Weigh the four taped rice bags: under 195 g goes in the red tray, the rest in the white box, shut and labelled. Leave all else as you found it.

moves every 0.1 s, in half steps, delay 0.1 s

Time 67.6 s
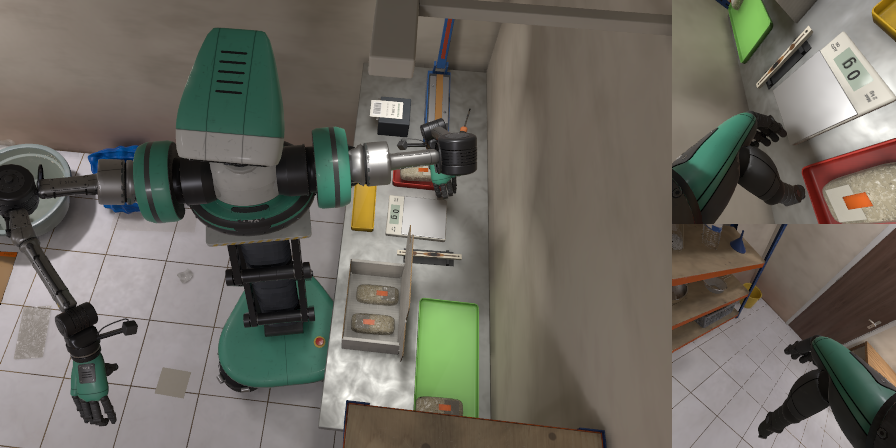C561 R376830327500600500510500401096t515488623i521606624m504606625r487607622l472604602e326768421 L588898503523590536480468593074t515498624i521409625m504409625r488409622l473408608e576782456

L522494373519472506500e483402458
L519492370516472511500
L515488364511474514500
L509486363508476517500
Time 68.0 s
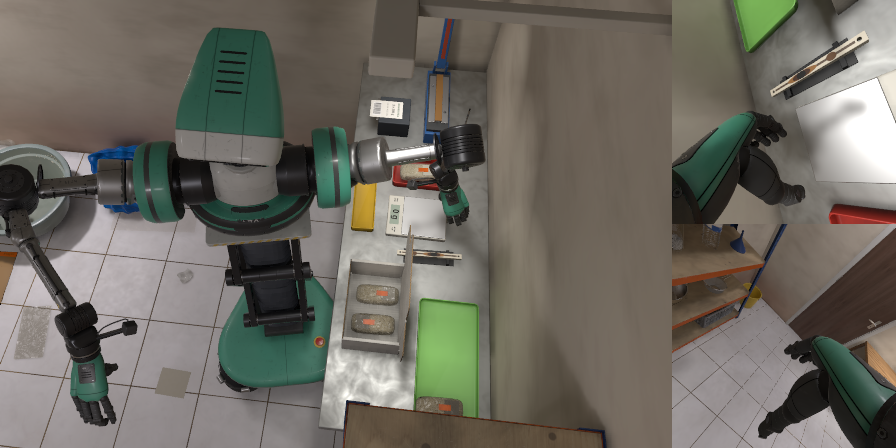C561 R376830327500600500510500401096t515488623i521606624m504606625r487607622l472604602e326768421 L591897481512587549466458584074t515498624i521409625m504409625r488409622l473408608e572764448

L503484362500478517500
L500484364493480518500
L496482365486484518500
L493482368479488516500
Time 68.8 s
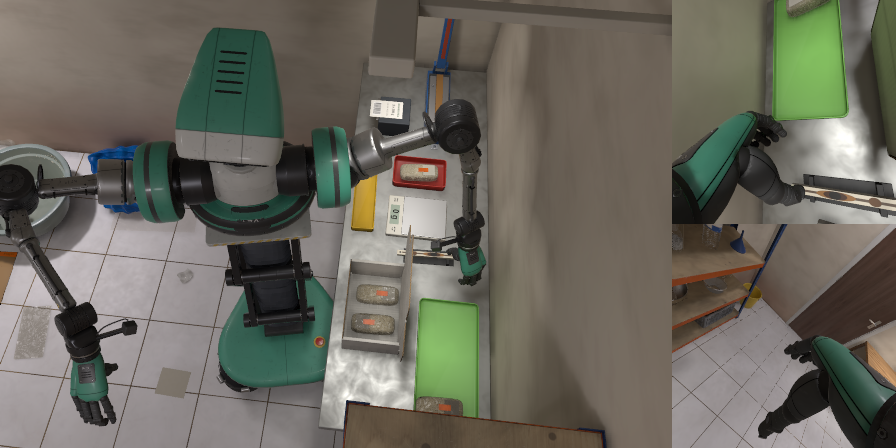C561 R376830327501600500510500401096t515488623i521606624m504606625r487607622l472604602e326768421 L589892423484595528461468586074t515498624i521409625m504409625r488409622l473408608e571762462

L481506366469514509500e519572521
L480508364472518509500e520578503
L477510364475522507500e519578486
L476512365477524503500e517578467
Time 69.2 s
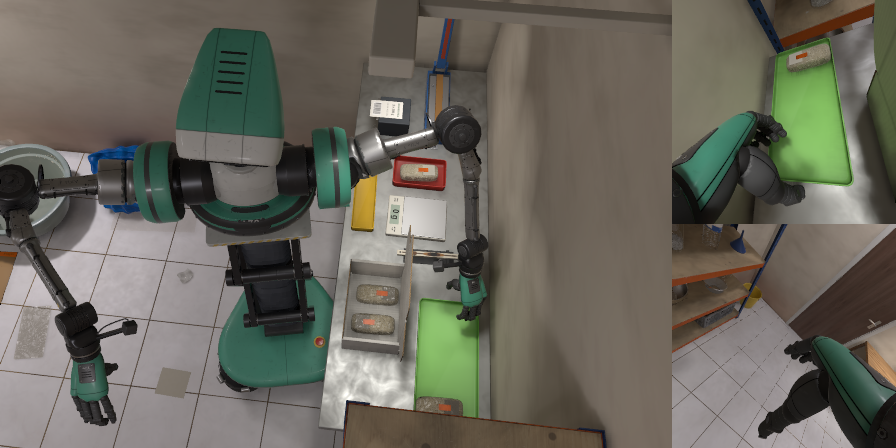C561 R376830327501600500510500401096t515488623i521606624m504606625r487607622l472604602e326768421 L586893398480597513471482594074t515498624i521409625m504409625r488409622l473408608e575777464

L474514367482526499500
L471514366483526498500
L469512366485526494500
L469508366487526490500
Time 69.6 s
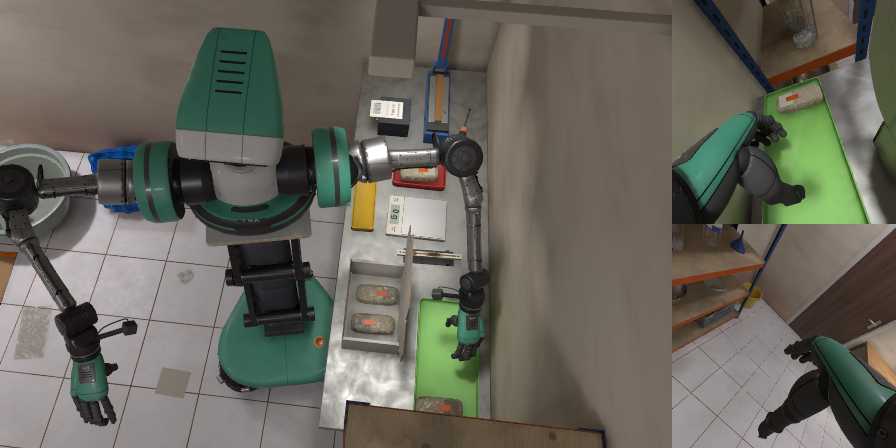C561 R376830327501600500510500401096t515488623i521606624m504606625r487607622l472604602e326768421 L581896371482598504489493599074t515498624i521409625m504409625r488409622l473408608e577793453

L468506369490526487500
L466502373492524486500
L468500391494520485500
L474498417496514485500
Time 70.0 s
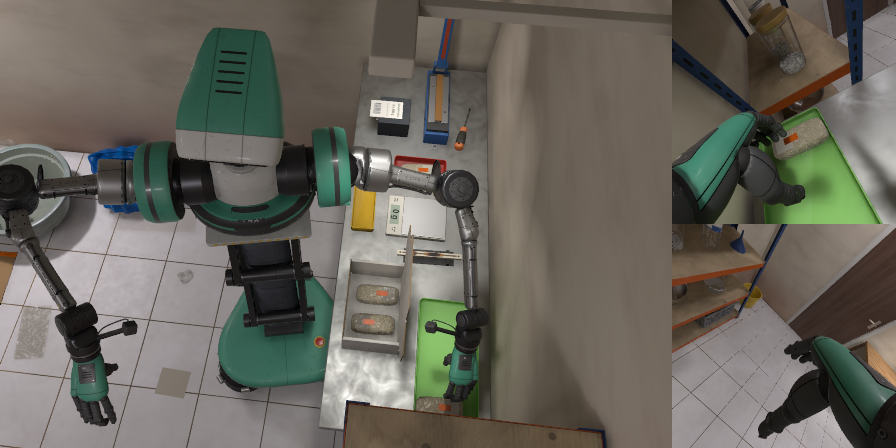C561 R376830327500600500510500401096t515488623i521606624m504606625r487607622l472604602e326768421 L574898345490599501506499600074t515498624i521409625m504409625r488409622l473408608e573807438

L486498448497508490500
L493498478
hold
L500498503500500500500
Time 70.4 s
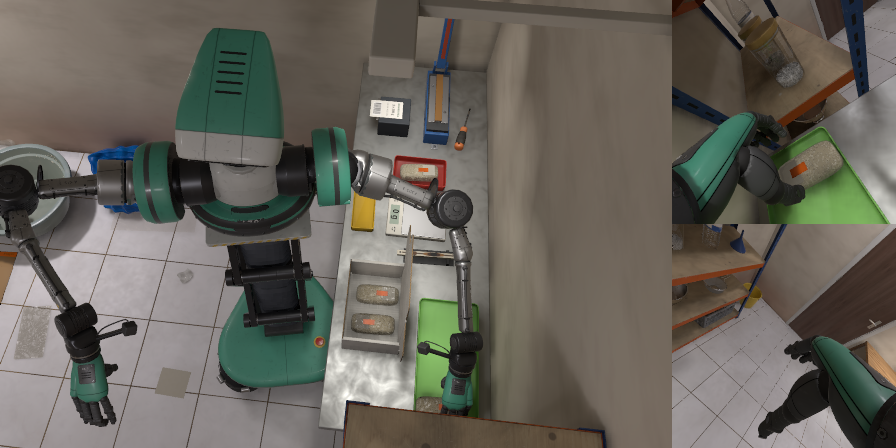C561 R376830327500600500510500401096t515488623i521606624m504606625r487607622l472604602e326768421 L572897336496600500511500599074t515498624i521409625m504409625r488409622l473408608e571809433

L501500502
hold
L500500500
L500502500
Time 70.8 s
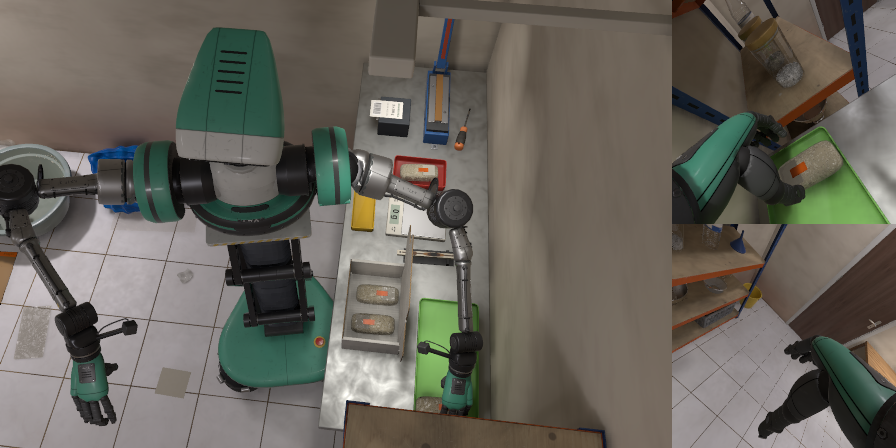C561 R376830327500600500510500401096t515488623i521606624m504606625r487607622l472604602e326768421 L572897336496600500511500599074t515498624i521409625m504409625r488409622l473408608e571809433

L506522501500498500500e496504488
L509546498500494500500
L508566497
L499574498500498497500
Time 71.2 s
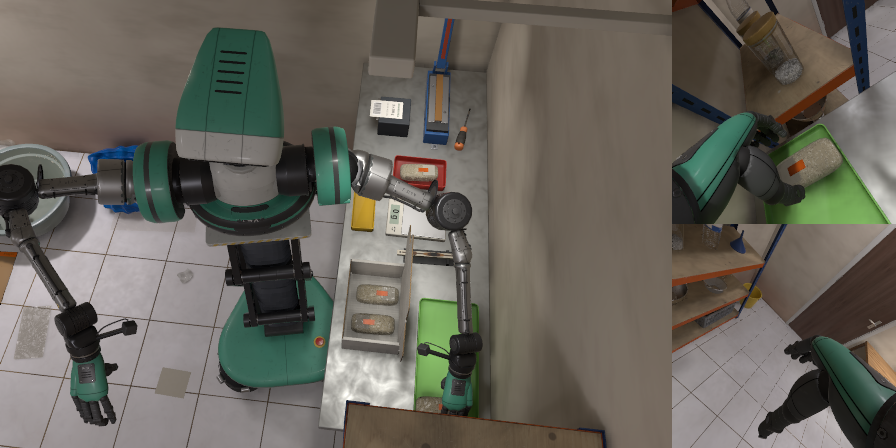C561 R376830327501600500510500401096t515488623i521606624m504606625r487607622l472604602e326768421 L573905336496600500509500600074t515498624i521409625m504409625r488409622l473408608e569813430

L497568500
L497552500
L500530500499498498500
hold
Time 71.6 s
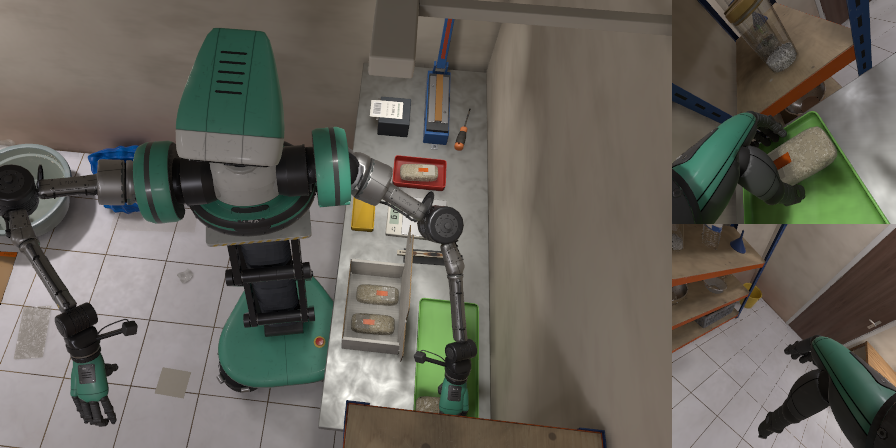C561 R376830327501600500510500401096t515488623i521606624m504606625r487607622l472604602e326768421 L573916335497600501509500600074t515498624i521409625m504409625r488409622l473408608e565819427

hold
Lt500495500i500503500m500503500r500503500l500503501
Lt500493500i500505500m500505500r500505500l500506501
Lt500493500i500506500m500505500l500505501
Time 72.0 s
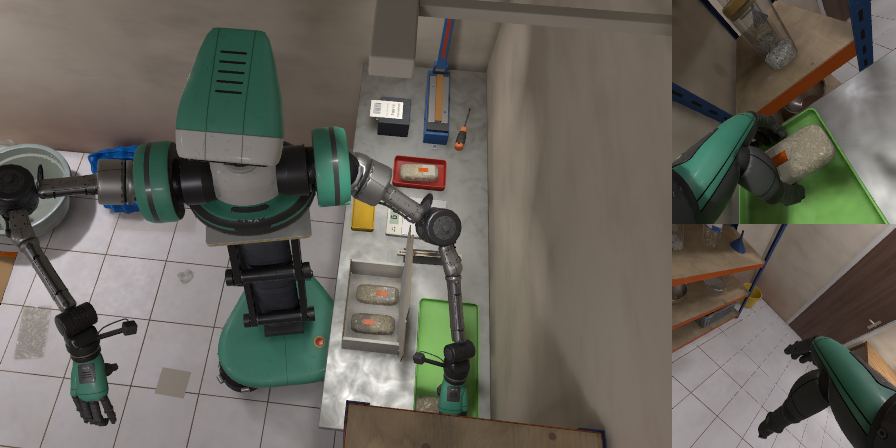C561 R376830327501600500510500401096t515488623i521606624m504606625r487607622l472604602e326768421 L573916336497600500508500600070t515496624i521411625m504410625r488410622l473411609e565819427

Lt500494500i500506500m500505500r500505500l499501499
Lt500494500i500505500m500505500r500505500l499498499
Lt500500501i500505500m500505500r500505500l499497498
Li500505500m500505500r500505500l499497498
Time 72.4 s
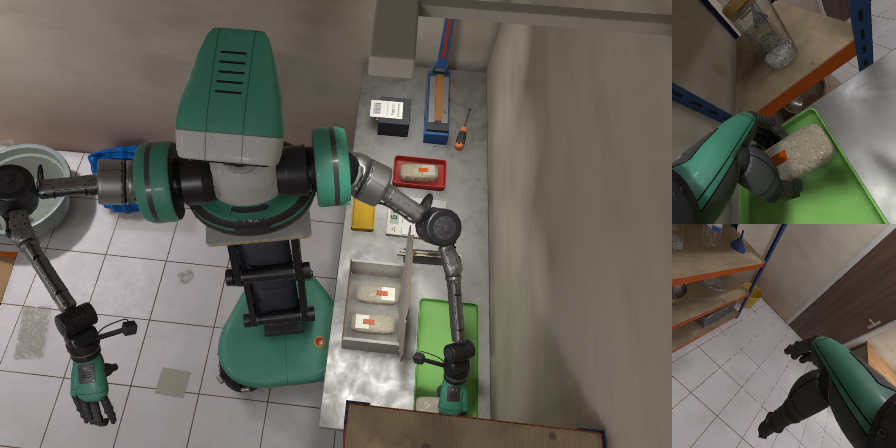C561 R376830327501600500510500401096t515488623i521606624m504606625r487607622l472604602e326768421 L573916336497600500508500600056t515489624i521418625m504417625r488417622l473418611e565819427

Lt500501500i499500500m500505500r500505500l499496498
Lt500501500m500505500r499505500l499492498
Li500501500m500501500r500505500
Lt500493500i500504500r500501500
